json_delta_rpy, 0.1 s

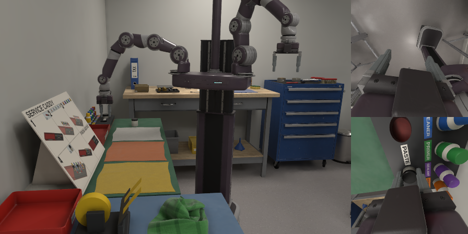R 205 -621 44, 0 0 -100, 46 -89 0, 37. L 201 403 355, 0 1 -100, -1 -100 -1, 94. Base. Camera 1664 392 431, -91 -34 -22, -35 94 1

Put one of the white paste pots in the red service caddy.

{"right": {"grip": 0.58}}
